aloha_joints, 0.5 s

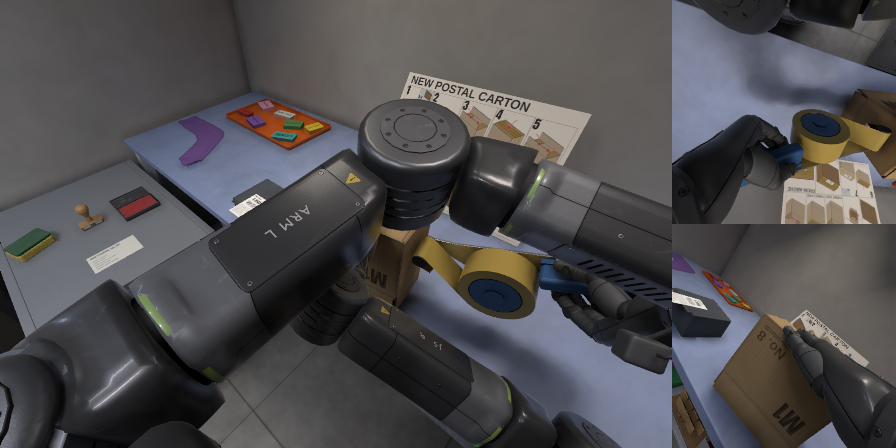R joints 55 -18 -77 93 -11 -87 63, 411 264 938, 44 19 -88, 81 34 47, 30, tips 56 104 74, 27 144 96, 4 154 101, -18 145 97, -41 125 83. L joints 102 -10 -98 80 69 -104 -45, 486 -41 995, 70 67 -26, 9 28 96, 15, tips 18 -32 124, 21 -63 126, 3 -60 125, -12 -56 121, -27 -56 108. Torso joints 263. Base. Head 35 40. Camera 93 48 1358, 59 44 -68, 57 -82 -4
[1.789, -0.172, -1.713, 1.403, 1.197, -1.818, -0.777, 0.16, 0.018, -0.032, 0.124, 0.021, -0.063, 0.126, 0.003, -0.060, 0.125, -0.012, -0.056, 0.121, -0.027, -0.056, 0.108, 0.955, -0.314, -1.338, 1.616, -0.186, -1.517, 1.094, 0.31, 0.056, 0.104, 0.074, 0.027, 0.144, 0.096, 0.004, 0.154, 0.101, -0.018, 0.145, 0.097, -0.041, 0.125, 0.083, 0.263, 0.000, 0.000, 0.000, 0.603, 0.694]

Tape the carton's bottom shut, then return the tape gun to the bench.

[1.738, -0.228, -1.751, 1.342, 1.131, -1.939, -0.881, 0.00, 0.017, -0.073, 0.103, 0.019, -0.034, 0.112, 0.004, -0.049, 0.120, -0.012, -0.050, 0.119, -0.027, -0.056, 0.108, 0.949, -0.317, -1.323, 1.592, -0.145, -1.524, 1.080, 0.16, 0.054, 0.104, 0.075, 0.028, 0.137, 0.103, 0.004, 0.146, 0.111, -0.018, 0.139, 0.103, -0.041, 0.125, 0.082, 0.263, 0.000, 0.000, 0.000, 0.601, 0.693]
